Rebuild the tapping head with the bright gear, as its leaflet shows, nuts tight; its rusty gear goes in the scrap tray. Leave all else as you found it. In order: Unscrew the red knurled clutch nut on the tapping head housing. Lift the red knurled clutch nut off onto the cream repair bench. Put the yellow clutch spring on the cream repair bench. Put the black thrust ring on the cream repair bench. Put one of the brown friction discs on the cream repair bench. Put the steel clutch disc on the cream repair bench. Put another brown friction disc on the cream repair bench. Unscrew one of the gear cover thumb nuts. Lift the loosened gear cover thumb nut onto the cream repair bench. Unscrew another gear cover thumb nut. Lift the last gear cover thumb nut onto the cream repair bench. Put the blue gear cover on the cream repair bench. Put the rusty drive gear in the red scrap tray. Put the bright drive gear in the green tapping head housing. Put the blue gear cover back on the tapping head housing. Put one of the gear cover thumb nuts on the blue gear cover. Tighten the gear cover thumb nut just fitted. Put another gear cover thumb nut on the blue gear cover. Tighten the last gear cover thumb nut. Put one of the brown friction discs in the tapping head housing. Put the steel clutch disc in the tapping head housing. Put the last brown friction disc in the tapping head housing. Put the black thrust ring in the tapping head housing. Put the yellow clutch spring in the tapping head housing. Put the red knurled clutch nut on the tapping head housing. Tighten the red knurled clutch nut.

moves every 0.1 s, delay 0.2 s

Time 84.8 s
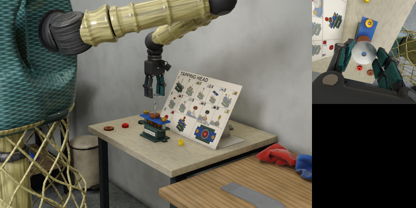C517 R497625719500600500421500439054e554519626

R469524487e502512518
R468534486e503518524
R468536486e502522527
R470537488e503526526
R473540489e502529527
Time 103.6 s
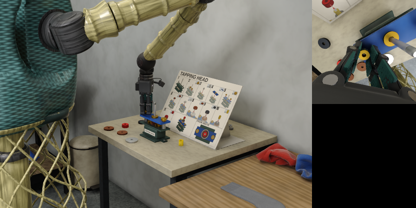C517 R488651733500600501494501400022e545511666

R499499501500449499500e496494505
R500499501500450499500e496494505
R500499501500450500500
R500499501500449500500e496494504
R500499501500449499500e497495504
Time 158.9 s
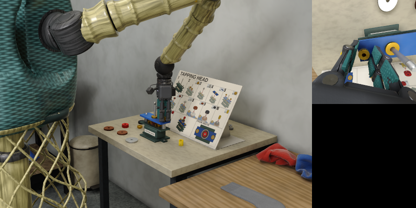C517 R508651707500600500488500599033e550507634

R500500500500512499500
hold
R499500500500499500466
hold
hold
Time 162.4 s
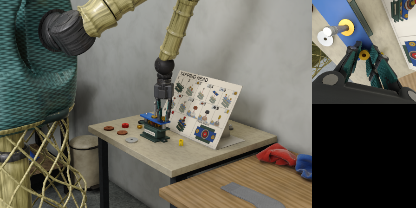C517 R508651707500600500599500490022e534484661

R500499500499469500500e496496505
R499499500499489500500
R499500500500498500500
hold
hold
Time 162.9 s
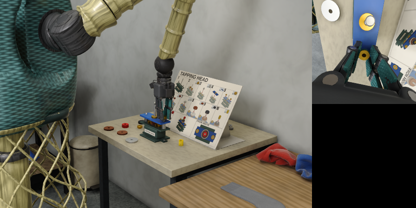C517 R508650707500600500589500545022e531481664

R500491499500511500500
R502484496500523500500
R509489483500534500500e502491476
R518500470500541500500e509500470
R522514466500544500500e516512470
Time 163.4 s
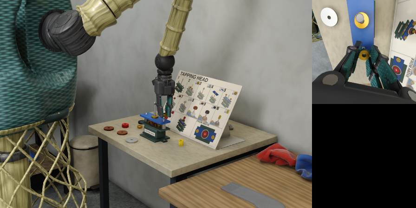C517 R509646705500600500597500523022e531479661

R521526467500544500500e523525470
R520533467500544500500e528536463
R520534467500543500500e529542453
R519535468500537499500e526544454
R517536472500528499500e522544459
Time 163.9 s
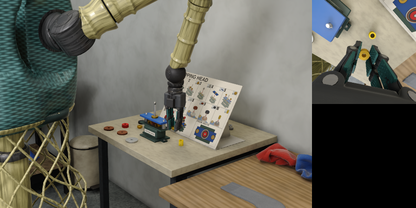C517 R521658687499600500582501443022e541488643

R511532481500516499500
R505526491
R501516497500501500500
R499508500
hold
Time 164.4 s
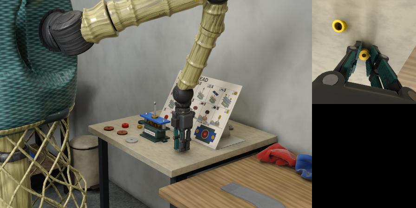C517 R527675676500600500557500418022e551509626

hold
hold
R500501500500500500512
hold
hold
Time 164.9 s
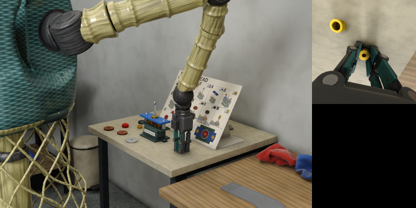C517 R527676676500600500557500418022e552511626

R499499500
R499495500500502500500
R499488500500507500500
R497477504500514500534e495487485
R493466511500522500500e493483481
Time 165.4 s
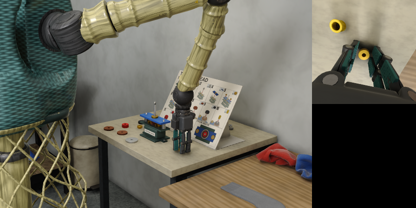C517 R527675676500600500555501416034e552511626

R487460519500528500500e493482485
R482461527500531500500e494484496
R478466532499531500500e496488506
R476470535499531500500
R476472536500532500500
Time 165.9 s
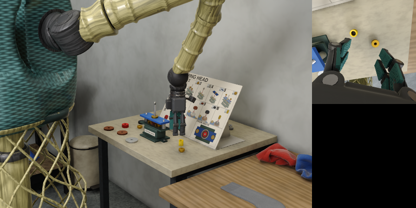C517 R521656685500600501510501400068e549502619

R476473537501531500500e496490523
R475474537501531501500e495490525
R475475537500531501500e493489529
R475477538500531500500e492489533
R474481539501531500500e490489536
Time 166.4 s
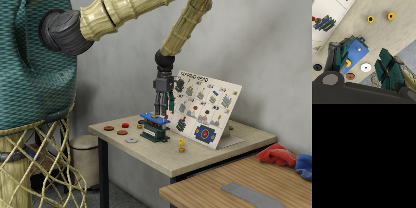C517 R508641705500600500451500413068e546496630

R479497531501525501500e493498536
R489525515500512501500e502516532
R499541504e507527527
R502541499e507528520
R501531499e506522513
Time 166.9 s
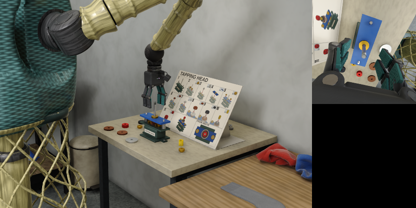C517 R498642720500600499421500439068e543494650

R499519499e504515507
R499510500
hold
hold
hold
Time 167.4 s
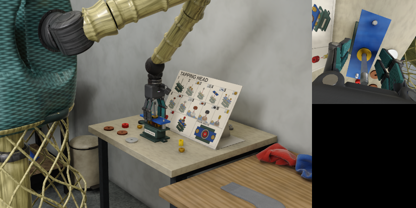C517 R498654720500600500421500439068e545505658

hold
R499499500
R499499499500500500460
R500499499500500500460
R500499500500500500460
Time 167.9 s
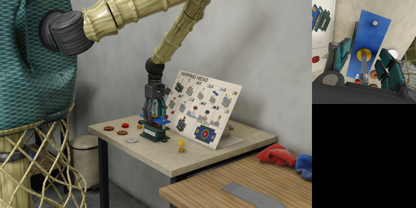C517 R498654720500600500421500439067e545505657

R500499500500500500490
R500498500500500500490
R499491500500500499490
R499481500
R499468500500500500500e496478482
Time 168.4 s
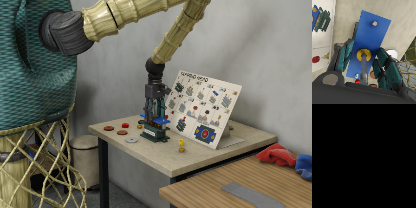C517 R498654720500600500421500439055e545504657

R499456499e494472474
R500449499e492468470
R500449498e491470469
R501454490e492475464
R503465480
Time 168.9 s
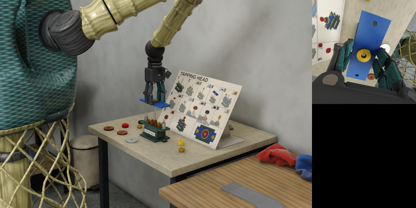C517 R498632719500600500421501439056e542492647

R505491469
R506516462e507510470
R507529461e510518474
R507531461e510520475
R506530461e510521474
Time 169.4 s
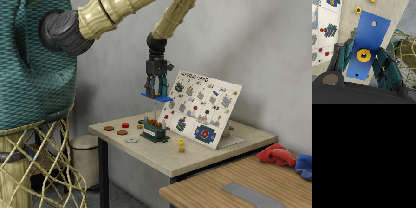C517 R501626704500600500421500439055e541486627

R505531460
R505534464
R504537470e510529484
R503542479e513535494
R502546486e514537504
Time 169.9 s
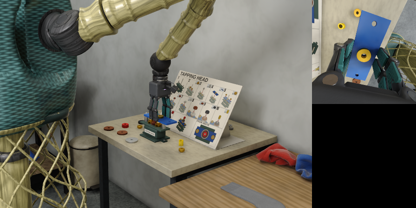C517 R504645684500600501421500439055e547498613

R501548492e513539513
R500546497e512540513
R499536499
R499525500
R500514501
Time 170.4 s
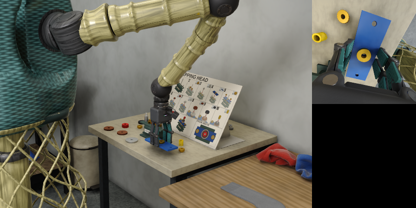C517 R505668678500600500421500439055e554520616

R499506501
R500502500
R500502500
hold
hold
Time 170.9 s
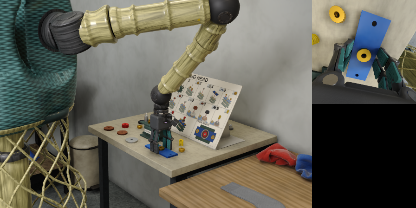C517 R505676678500600500421500439056e556526619

R500502500500500500512
hold
hold
hold
R499494500
R499485500
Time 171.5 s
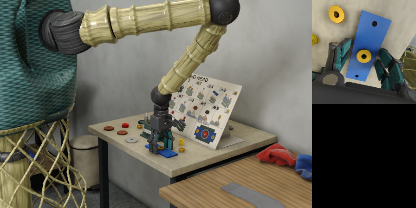C517 R505677678500600500421500439068e556527619

R499472502
R499458504
R498451510500500500460e488459492
R496450519e487460501
R494454529e488463514
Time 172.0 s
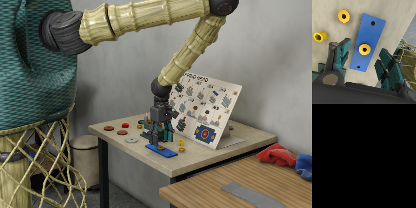C517 R505665678500600501421501439068e553516615

R493461538e489468527
R493465543e489472533
R493467544e489475532
R492467543e489478528
R492467543e488480526
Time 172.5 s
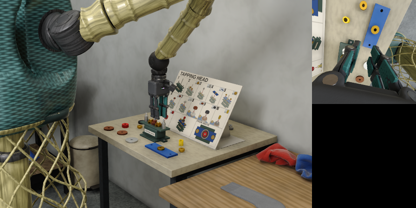C517 R502641695500600500421501439028e547497624

R493480540e491488530
R494504535e497503538
R496529525e503518540
R499546511e507529535
R501550501e509533527
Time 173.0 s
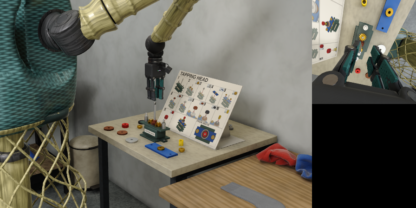C517 R498630717501600500421500439028e542489642

R500545498e508531522
R500534499e506525516
R499522499e504516509
R499511499e502509504
R500504499
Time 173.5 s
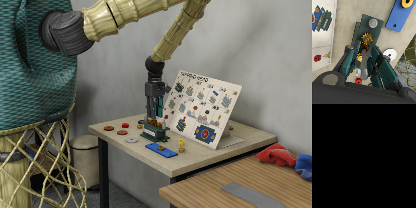C517 R498653720500600500421500439028e545504657

hold
hold
hold
R500500500500500500472
hold
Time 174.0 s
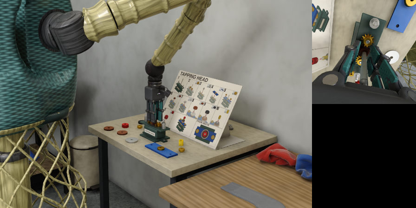C517 R498656720500600500421500439028e546507658

hold
R500500501
hold
hold
R500498500500499500500
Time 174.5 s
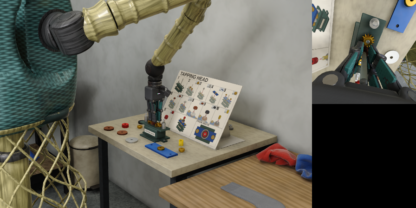C517 R498656720500600500421500439014e546507658

R500494500500498500500
R499487500500496500500
R499481500500494500500
R500471500500490500500e494479487
R500459500500486500500e492471480
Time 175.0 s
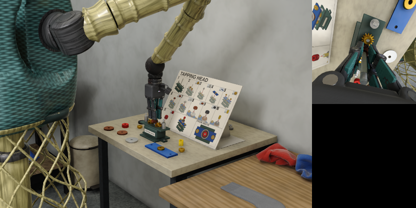C517 R498652720500600500424500435014e545504657

R499451500500484500500e491468474
R499448500499483500500e491470471
R500448501499482500500e491473470
R502449503500482500500e491477469
R505450508500482500500e493483472
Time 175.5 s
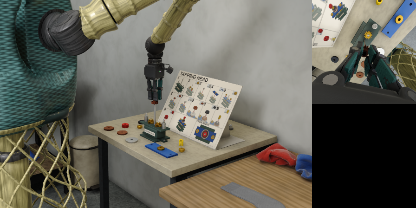C517 R498628720500600500445500416014e541489645

R511454515499482500500e496490479
R519461524499482500500e498496490
R525470532500482500500e501502500
R529479537500482500500e503507510
R531487539500482500500e505511517
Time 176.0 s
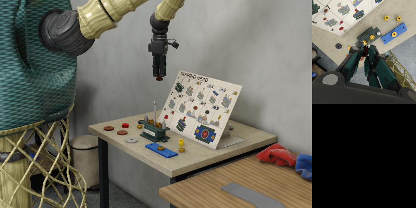C517 R505604728500600500477500403014e538481632

R532492540501482500500e505513521
R533496541501482499500e505514523
R533497541501482499500e505516525
R532497540501482499500e504516526
R532497540501482499500e503516527
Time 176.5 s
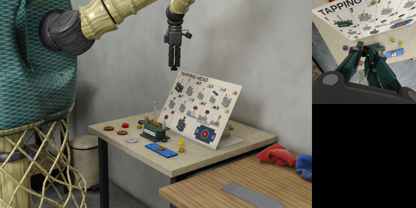C517 R523598749499600500512500401014e541487641

R532497540500482499500e502517529
R532497540500483499500e501517529
R531498539501483499500e500518529
R527498533501485499500
R519499524501490499500
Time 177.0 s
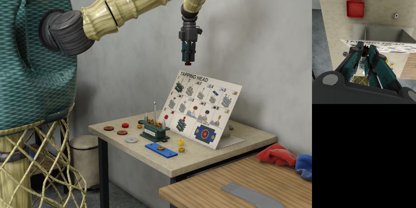C517 R541596771499600499544500410014e542496657

R510499514501494499500
R503499505
hold
hold
hold
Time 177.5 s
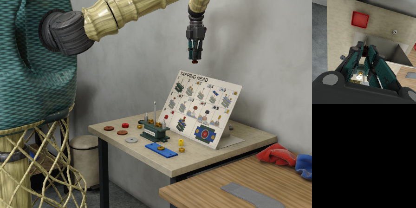C517 R548596780500600500556500417014e541501666

R501508503500506500500
R502518506500513500500
R504531511500521500500
R506541514500529500500e498518523
R506547516500533500500e497522526
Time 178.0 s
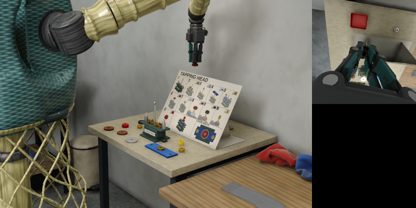C517 R549601782500600500544500410014e541502668

R506548517501534499500e495522528
R506548516501535499500e494523528
R506548515500535500500e493525528
R506548516500535500500e492527528
R507549517501535499500e491529528
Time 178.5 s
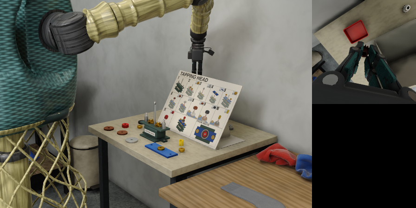C517 R552627791499600500482500402014e539514682

R506548516501534499500e490530527
R505544515500532499500e489530524
R504533512500525499500e490524521
R503522507501516499500e495516511
R501510503501508499500e498507504
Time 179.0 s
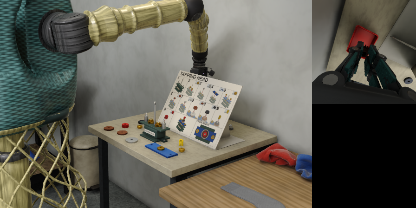C517 R556653799500600499428499431014e534531698

Re499502503
R500499500
hold
hold
hold
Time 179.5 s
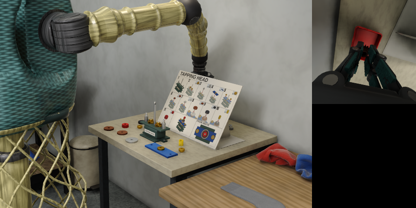C517 R556657801500600500421501439014e532535701

hold
R500500499
hold
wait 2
R499506500
R499514500
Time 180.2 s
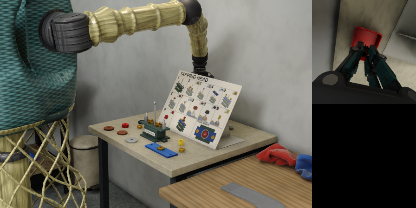C517 R556657800500600500421500439014e532535701

R500523500
R500527501
R500523500
R500514500
R499507500
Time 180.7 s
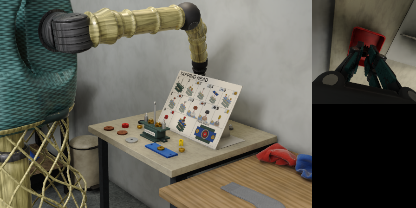C517 R556666801500600500421500439014e531542703

R499505500
R500503500
hold
hold
R500499500500500500514
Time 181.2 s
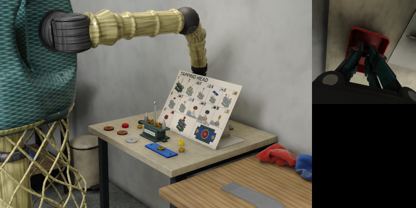C517 R556672800500600500421500439014e530545704

hold
hold
hold
R499499500
R499492500
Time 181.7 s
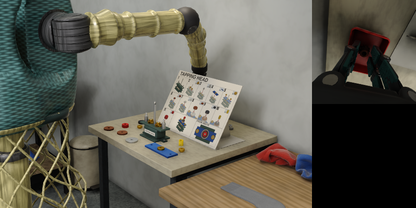C517 R556671800500600500421500439028e531545704

R501483499500500500512
R506472491e508478487
R511467481e514474478
R520474471e517477472
R526488462e519485467
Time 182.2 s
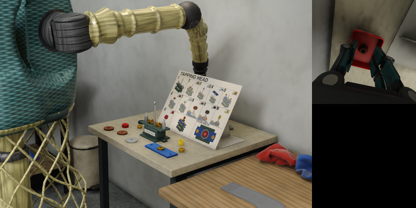C517 R558662798501600500421501439040e532539702

R528498458
R529501458
R528502458
R528501459e515497468
R528501459e515500466
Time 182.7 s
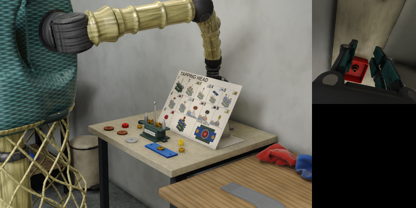C517 R571658779500600500421501439040e542531684

R528503458
R527507460
R524511465
R515514477
R507515488
